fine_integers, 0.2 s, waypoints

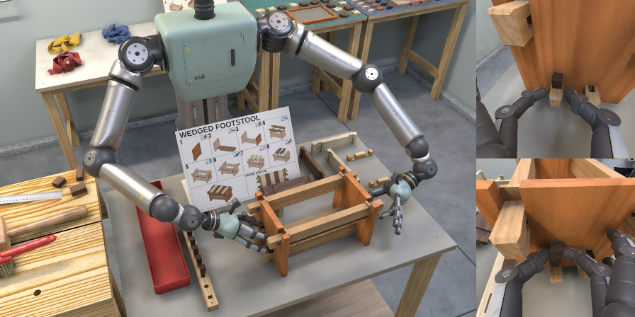R 538 -4 955, 8 89 -45, 99 -4 10, 11, tips 0 -15 144, 23 78 145, 0 14 146, -23 78 145. L 579 379 922, 17 -91 -38, -99 -15 -8, 23, tips 0 21 145, 23 -102 129, 0 -20 146, -23 -102 129. Base. Camera 1364 -324 1995, -72 23 -65, 33 94 -3
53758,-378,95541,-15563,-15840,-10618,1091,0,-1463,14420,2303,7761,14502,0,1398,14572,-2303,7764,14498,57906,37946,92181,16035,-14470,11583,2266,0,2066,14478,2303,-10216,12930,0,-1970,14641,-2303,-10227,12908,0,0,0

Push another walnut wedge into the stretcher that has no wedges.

53726,-346,95451,-15634,-15871,-10516,0,0,37,13820,2303,7661,14502,0,-801,13572,-2303,7664,14598,57888,37971,92196,16038,-14471,11586,2251,0,2027,14424,2303,-10248,12902,0,-2037,14618,-2303,-10235,12899,8,12,4
